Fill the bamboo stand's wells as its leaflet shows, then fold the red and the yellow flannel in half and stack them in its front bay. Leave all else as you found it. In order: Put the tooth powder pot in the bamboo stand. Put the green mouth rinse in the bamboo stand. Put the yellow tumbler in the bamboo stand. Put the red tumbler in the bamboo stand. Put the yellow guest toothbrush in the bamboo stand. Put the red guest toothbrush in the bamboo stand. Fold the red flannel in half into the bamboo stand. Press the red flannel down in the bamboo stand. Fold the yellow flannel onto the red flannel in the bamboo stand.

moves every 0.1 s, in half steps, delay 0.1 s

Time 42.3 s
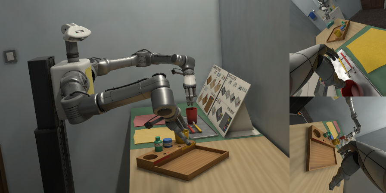C511 R526610598545587519489485598104t509490633i525612635m506613635r489613631e430572596 L554619781501600500502500600082t511498634i526400635m507400635r489456571e491561862

L512534573500510502500
L508534544502508500500
L503522520
L500508506
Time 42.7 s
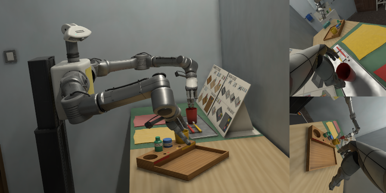C511 R526610598545587519489485598104t509490633i525612635m506613635r489613631e430572596 L556625793500600500508500600082t511498634i526400635m507400635r489456571e489566865

L496500500500500500500
hold
L498500502t500497500i500503500m500502500
L500516502t501494500i500506500m500505500
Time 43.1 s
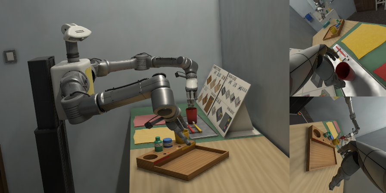C511 R526610598545587519489485598104t509490633i525612635m506613635r489613631e430572596 L556626794500600500508500600082t511498634i526400635m507400635r489456571e489567865

L498532500
L498542500t501494500i500506500m500505500
L498542502t501495500i500505500m500505500
L498532504t500498500i500502500m500501500
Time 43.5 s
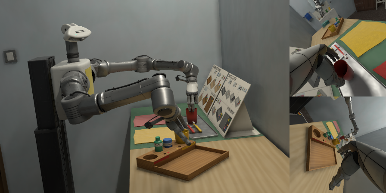C511 R526610598545587519489485598104t509490633i525612635m506613635r489613631e430572596 L557633794500600500509500600069t512491634i526407635m507406635r489456571e489570865

L498518502t500493500i500504500m500504500r500500499
Lt500499500i500501500m500502500r500501500
Lt500495500i500503500m500503500r500500499
Lt500501500i500499500m500501500r500500501
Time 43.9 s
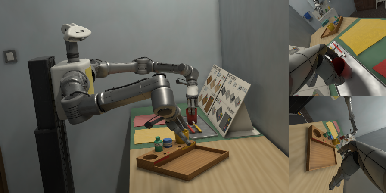C511 R526610598545587519489485598104t509490633i525612635m506613635r489613631e430572596 L557637794500600500508500600062t512488634i526410635m507410635r489457571e489573864

hold
Li500501500m500502500
Li500501500m500505500
Lt500499500
Lt500497500i500501500m500501500
Lt501490500i500504500m500501499r500500498
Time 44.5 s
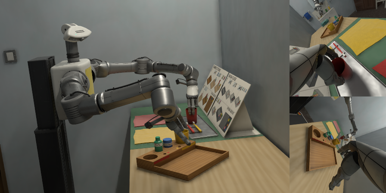C511 R526610598545587519489485598104t509490633i525612635m506613635r489613631e430572596 L557637794500600500508500600062t512489634i526411635m507412636r489457572e489573864

Lt501485499i499506500m500504499r500500497
L498496502t501484499i499507500m500507499r500500497
L498482502t501485499i499508500m500508499r500500497e502488498
L498464502t501486498i499509499m500509498r500500497e502476500
L498448502t500486498r500500497
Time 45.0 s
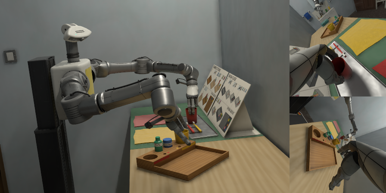C511 R526610598545587519489485598104t509490633i525612635m506613635r489613631e430572596 L557636794500600500508500600059t513486634i526411636m507412635r489457568e489572864

L498442502t500485498r500500497
L498446502t501484498m500507499r500499497
L496456502t501484498r500499497
L498474500t500484498r500499497
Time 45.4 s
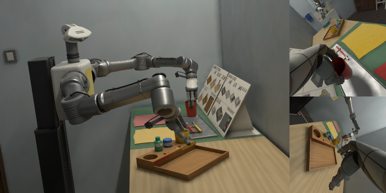C511 R526610598545587519489485598104t509490633i525612635m506613635r489613631e430573596 L557625794500600500508500600058t512487634i525412635m507413635r489456565e489566865

Lt500485499i500507500r500499497
L498498502t500485499
Lt500485499r500499499
Lt500485498r500498499
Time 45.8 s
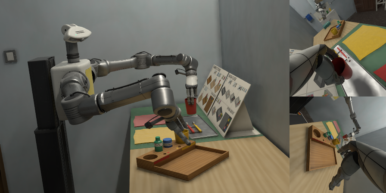C511 R526610598545587519489485598104t509490633i525612635m506613635r489613631e430573596 L557622794500600500508500600058t513486634i526412635m507412635r489455561e489565865

Lt500485498
Lt500485498 B499500495
Lt500485498 B496500482
Lt500485498 B493499464
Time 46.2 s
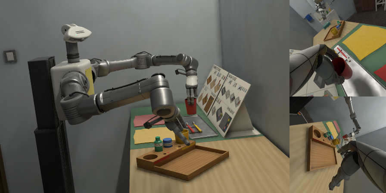C511 R524610596545587518490485598104t509490633i525612635m506613635r489613631e429573596 L557622792500600500509500600058t513486634i526412636m507412635r489453560e489565865

Lt500485498 B490499449
Lt500485498 B488499441
Lt500485498 B488499441
Lt500485498 B490499449
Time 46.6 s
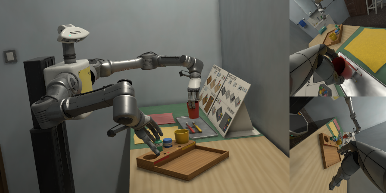C511 R495610577547587511505485599104t509490633i525612635m506613635r489613631e404573592 L557622766500600500524500597058t513486634i526412636m507412635r489453560e500565850

Lt500485498 B493499465
Lt500485498i499508499 B497499483
Lt500485498
Lt500485498
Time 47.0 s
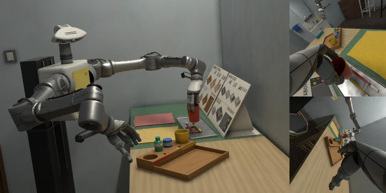C511 R477610569548587507513485598104t509490633i525612635m506613635r489613631e384573591 L555622751500600500533500595058t513486634i526412635m507412635r489453560e507565837

Lt500485499
Lt500485499
Lt500485499
Lt500485498
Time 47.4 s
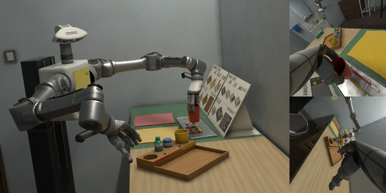C511 R477610569548587507513485598104t509490633i525612635m506613635r489613631e384573591 L555622751500600500533500595058t512487634i526412635m507412635r489453560e507565837

Lt500484498
Lt500484498
Lt500485498
Lt500485498
L496484498t500485498
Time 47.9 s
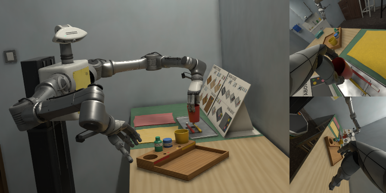C511 R478610569548587507513485598104t509490633i525612635m506613635r489613631e384573591 L555622751500600500533500595058t513486634i526412635m507412635r489453560e507565837

L492458492500498500500t500485498
L481438475500494500500t500485498
L468430450500492500500t500485498
L457434430500492500500t500485498e509462470
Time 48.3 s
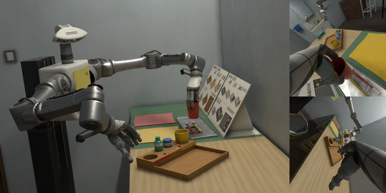C511 R478610569548587507513485598104t509490633i525612635m506613635r489613631e384573591 L554617750500600500531500595058t513487634i526412635m507412635r489453560e507561837

L450446417500490500500t500485498e512462463
L446458411498490500500t500485498
L444468409498490500500t500485499
L442476409498490500500t500485499
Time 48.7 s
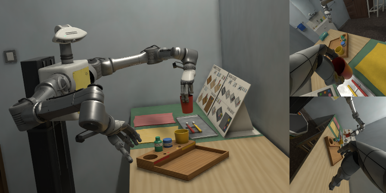C511 R477610568548587507513485598104t509490633i525612635m506613635r489613631e384573591 L544603731500600501524499597058t513487634i526412635m507412635r489453560e509554831

L443482407498490500500t500485499e513480443
L443486405498490500500t500484498e513480433
L443490405498490500500t500484498e512482428
L443496405498492500500t500484498e510486422
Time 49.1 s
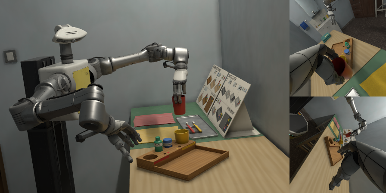C511 R478610569548587507513485598104t509490633i525612635m506613635r489613631e384572591 L532599711500600501517499599058t512487634i526412635m507413635r489453560e511549819

L443498405498492500500t500485498
L443502405498490498500t500485498
L443506407498490498500t500485498
L443510407498490500500t500485498
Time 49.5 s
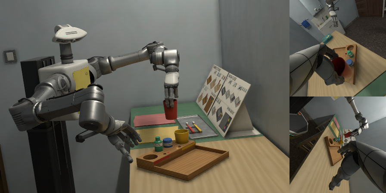C511 R478610569548587507513485598104t509490633i525612635m506613635r489613631e384572591 L520599691500600501510499600058t513487634i526412635m507412635r489453560e513546803

L443516405498490500500t500485498e493502406
L443522405498490498500t500485498e487502401
L445526407498490498500t500485498
L446532411498490498500t500485498
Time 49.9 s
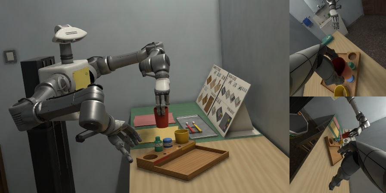C511 R478610569548587507513485598104t509490633i525612635m506613635r489613631e384573591 L508603670499600501503499600058t513487634i526412635m507412635r489453560e511545783

L448540413498490500500t500485498
L454552422498490500500t500485498
L459566430498490498500t500485498
L469568448498492498500t500485498e477546439
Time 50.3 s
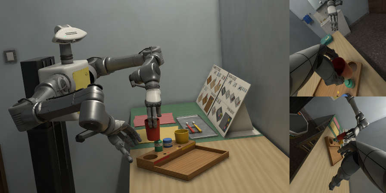C511 R478610569548587507513485598104t509490633i525612635m506613635r489613631e384573591 L497612651499600501495499600058t513487634i526412635m507412635r489453560e506551764

L481562471t500485498e484540461
L492542492t500485498
L498518500498498498500t500485499
Lt499485499
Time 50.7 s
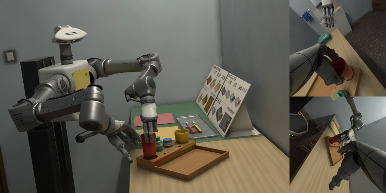C511 R477611568548587507513485598104t509490633i525612635m506613635r489613631e384573591 L493624644499600501492499600058t513487633i526412635m507412635r489453560e503558756

L500498504t499485498
L500500504498500500500t500484498
Lt499484498
Lt499485498
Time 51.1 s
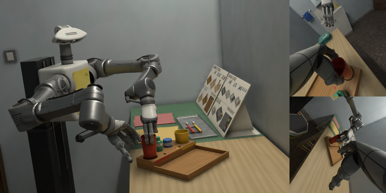C511 R477610569548587507513485598104t509490633i525612635m506613635r489613631e384573591 L493625643500600500491500600058t513487634i526412635m507412635r489453560e503559756

L498500502t499485498
L498504502502500502500t499485498
L500508502t499485498
L500508502t499485498
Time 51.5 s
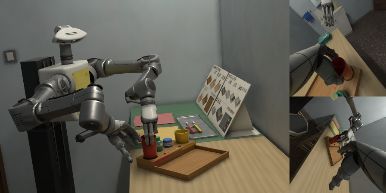C511 R478610569548587507513485598104t509490633i525612635m506613635r489613631e384573591 L493626643500600500491500600058t513487634i526412635m507413635r489453560e503560756

L498512502t499485498
L498516502t499485498
L498522504t499485498
L498526504t499485498
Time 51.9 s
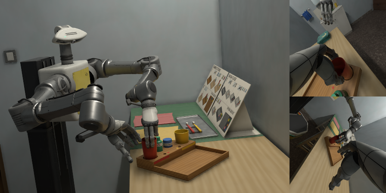C511 R478610569548587507513485598104t509490633i525612635m506613635r489613631e384573591 L493629643499600501491499600058t513487634i526412635m507413635r489453560e503562755

L498524502t499485498
L498520502t499485498
L498514502t499485498
L498510502t499485498
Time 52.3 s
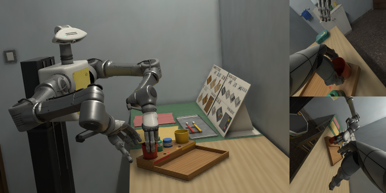C511 R478610569548587507513485598104t509490633i525612635m506613635r489613631e384573591 L493634643499600501491499600058t513487634i526412635m507413635r489453560e503566755

Lt499485498
L500500504t499485498
Lt499484499
Lt499484499
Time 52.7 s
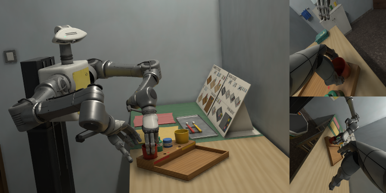C511 R477610569548587507513485598104t509490633i525612635m506613635r489613631e384573591 L493636643499600501491499600058t513487634i526412635m507413635r489453560e503567755

Lt499484499
Lt500492499i500503500m500503500
Lt500500499i500501500m500501500
L498500502t500501500i500499500m500499500
hold
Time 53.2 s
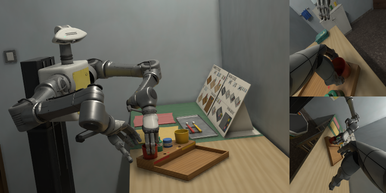C511 R477610569548587507513485598104t509490633i525612635m506613635r489613631e384573591 L493636643499600501491499600059t512487634i526412635m507412635r489453560e503567755

Lt500501500i500499500m500499500
Li500498500m500498500
Lt499504500i500495500m500495500r500500501
Lt499507500i500492500m500492500r500502505
Lt499508500i500491500m500491500
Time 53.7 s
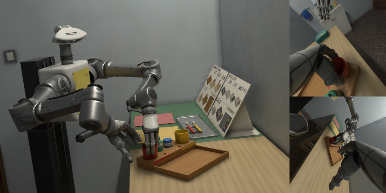C511 R478610569548587507513485598104t509490633i525612635m506613635r489613631e384573591 L493636643499600501491499600067t512491634i526408635m507408635r489453560e503567755

Lr500501506
Lr500501506
Li499499500r500501505
L498484504r500502504
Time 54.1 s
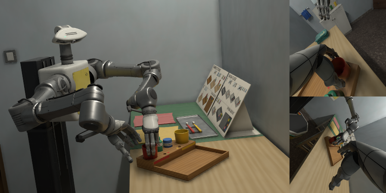C511 R478610569548587507513485598104t509490633i525612635m506613635r489613631e384573591 L493636643499600501491499600081t511498634i526400635m507401635r489455568e503567755

L498462504r500501502
L498446502
L498444502e498458498
L498458502e496466494
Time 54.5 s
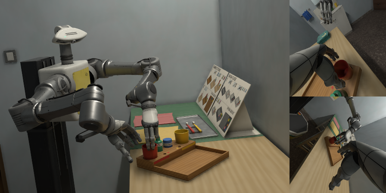C511 R478610569548587507513485598104t509490633i525612635m506613635r489613631e384573591 L493628643499600500491499600082t511498633i525400635m507401635r489457571e503563756

L498478502e496486494
hold
hold
L500498504
hold
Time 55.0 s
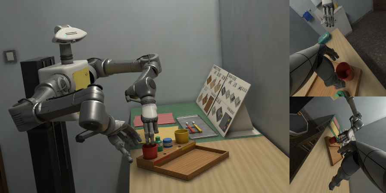C511 R478610569548587507513485598104t509490633i525612635m506613635r489613631e384573591 L493624643499600501491499600082t511498633i525400635m507401635r489457571e503559756

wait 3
L498500504m500501500
Lt500503501i498496501m499513498
Lt499507500i495492500m498535482
Lt499510500i493490499m499548458
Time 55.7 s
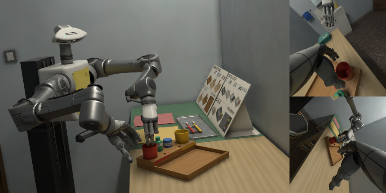C511 R478610569548587507513485598104t509490633i525612635m506613635r489613631e384573591 L493624643499600501491499600081t511499634i525399636m507404635r489457571e503559756

Lt499509499i493492498m501536451
Lm501517468
hold
Lm500501494
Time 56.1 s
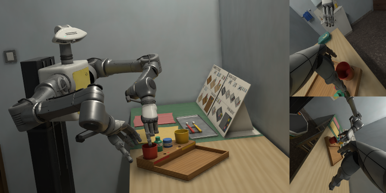C511 R478610569548587507513485598104t509490633i525612635m506613635r489613631e384573591 L493624644499600501491499600073t509509633i517388634m506452586r489457571e503559756

hold
hold
hold
L507494518498492502500t501496501i500507502
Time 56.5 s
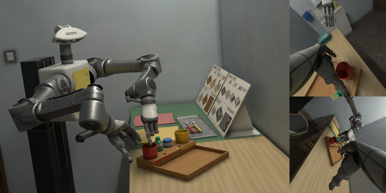C511 R478610569548587507513485598104t509490633i525612635m506613635r489613631e384573591 L493624644499600501491499600074t509510633i516388634m506453580r489457571e503559756

L518490537494482506500t501493501i500510502
L531484560492474510500t502490501i500513501
L542482578489470511500t502490500i500511500
L548480590489466513500t502491500i500509500
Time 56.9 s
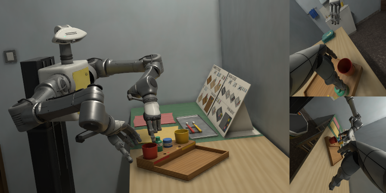C511 R478610568548587507513485598104t509490633i525612635m506613635r489613631e384573591 L497623650496600497480502598062t510503634i516398636m506453580r489457571e507560765

L551478595489466513500t502491500i500509500
L551478597489466513500t502490500i500510500e521514603
L553480599489466513500t502490500i500510500e513514605
L553482599489466513500t502490500i500510500e507514602
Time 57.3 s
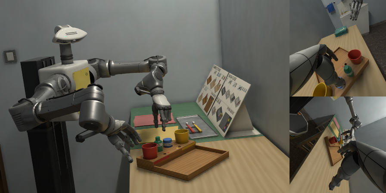C511 R478610569548587507513485598104t509490633i525612635m506613635r489613631e384573591 L508618669489598486456507589044t512491634i516410636m506453580r489457571e513564788

L553484599489468513500t502491500i500510500
L553488601491468514500t502492500i500511500
L555484601491466514500t501493500i499506500
L553488601489466513500t501492500i499506499
